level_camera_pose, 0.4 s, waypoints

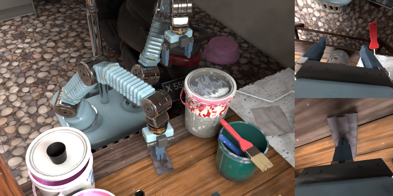R 36 875 621, 5 99 -14, 94 0 34, 2. L 111 707 961, 0 100 0, 87 0 49, 94. Camera 898, 0 69 72, 100 1 0
R509719405505599486594500534002 L528677490500600500587500549094

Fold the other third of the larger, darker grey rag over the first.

R509719405505599486594500534024
